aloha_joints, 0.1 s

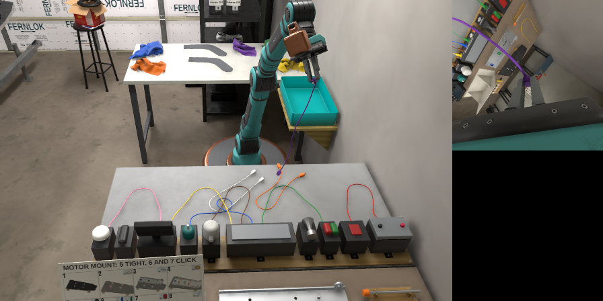R joints -15 15 28 2 85 44, 757 196 647, 75 23 -62, 22 80 56, 13. Camera 1807 1 1209, -76 -6 -65, -9 100 1
[-0.265, 0.270, 0.485, 0.029, 1.486, 0.769, 0.12]

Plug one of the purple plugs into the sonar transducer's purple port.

[-0.265, 0.262, 0.501, 0.029, 1.477, 0.769, 0.00]
